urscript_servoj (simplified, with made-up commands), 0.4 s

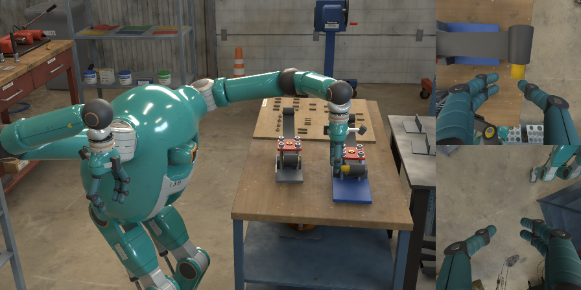R joints 115 136 -63 122 121 -108 -71, 267 -460 233, 0 0 -100, 0 100 0, 40, tips 0 -29 145, 12 28 146, -12 28 146. L joints 122 49 -75 64 -82 99 -26, 628 149 155, 2 1 -100, 37 -93 0, 31, tips 0 25 145, 12 -24 146, -12 -24 147. Torso joints 385. Base. Camera 1116 -1247 886, -50 76 -41, 84 54 -4
right: servoj([2.0053, 2.3687, -1.1070, 2.1343, 2.1089, -1.8770, -1.2320])
right: rq_move(174)
right: set_thumb([0.000, -0.029, 0.145])
right: set_index([0.012, 0.028, 0.146])
right: set_middle([-0.012, 0.028, 0.146])
left: servoj([2.1272, 0.8521, -1.3059, 1.1120, -1.4324, 1.7210, -0.4482])
left: rq_move(191)
left: set_thumb([0.000, 0.025, 0.145])
left: set_index([0.012, -0.024, 0.146])
left: set_middle([-0.012, -0.024, 0.147])
set_torso([0.385])
set_base([0.000, 0.000, 0.0000])

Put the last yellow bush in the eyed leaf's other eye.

right: rq_move(173)
right: set_middle([-0.012, 0.027, 0.146])
left: servoj([2.1215, 0.8743, -1.3025, 1.1369, -1.4282, 1.7229, -0.4455])
left: rq_move(192)
left: set_index([0.012, -0.024, 0.147])
left: set_middle([-0.012, -0.023, 0.147])
set_base([0.000, 0.000, 0.0002])
